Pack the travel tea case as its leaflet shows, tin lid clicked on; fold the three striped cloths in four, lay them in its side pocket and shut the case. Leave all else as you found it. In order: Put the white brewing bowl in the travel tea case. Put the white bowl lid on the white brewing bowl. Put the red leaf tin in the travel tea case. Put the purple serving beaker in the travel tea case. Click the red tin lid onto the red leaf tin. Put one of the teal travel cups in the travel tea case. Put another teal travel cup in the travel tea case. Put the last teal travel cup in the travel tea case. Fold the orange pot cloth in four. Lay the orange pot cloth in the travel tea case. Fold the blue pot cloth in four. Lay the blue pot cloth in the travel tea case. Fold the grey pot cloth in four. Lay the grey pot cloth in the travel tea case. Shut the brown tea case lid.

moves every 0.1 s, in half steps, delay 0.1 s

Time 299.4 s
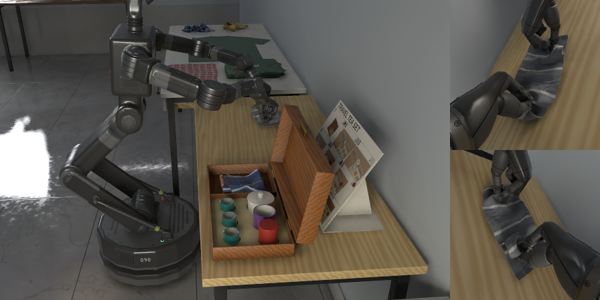C527 R543716748500600500573500569000t514538625i523547625m506550626r490543556l478541551e484655665 L541715789500600500420500560000t514461625i524452625m506451625r490457556l478458551e463660854

L499500516500502500500
L499500518500502500500
L497500516
L497498514498502500500
L497498512
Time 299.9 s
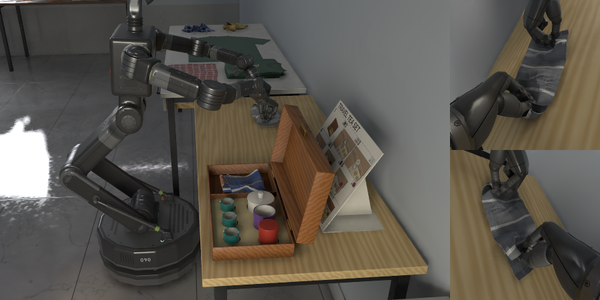C527 R543716748500600500573500569000t514538625i523547625m506550626r490543556l478541551e484655665 L541715793500600500421500561000t514461625i524452625m506451625r490457556l478458551e461659856

L499498510500502500500
L500498506
hold
hold
L498498500
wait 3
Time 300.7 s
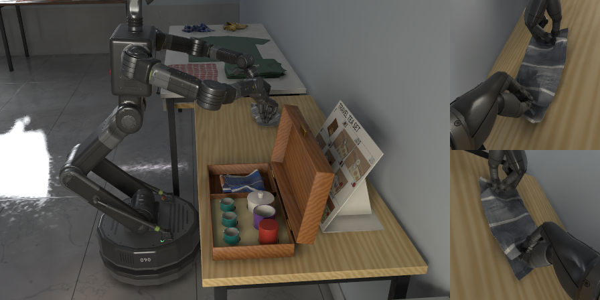C527 R543716748500600500573500569000t514538625i523547625m506550626r490543556l478541551e484655665 L541715795500600500421500562000t514461625i524452625m506451625r490457556l478458551e460659857

R496502498t507540479i494483491m498481488 L496502500t506461479i493518491m499516490l500500501
R494500496t504527489i497491496m499489493r500500503l500499501 L494504502t503474489i496509495m499509494r500501502l501501503
R492500493t502505498i500506500m500504498r500496506l501498505 L494504504t501496498i499495500m500495500r500502505l501502507
R492500493t502503499i500506501m501503499r500498505l501498508 L494500504t501498500m501496501r500502509l500502504
R492500493t502497500i500511500m502508500r500498507 L494496502t502505500i500491500m502491501
R494500494t502497500i499508500m502505500 L494496502t501504501m502495501l500500502
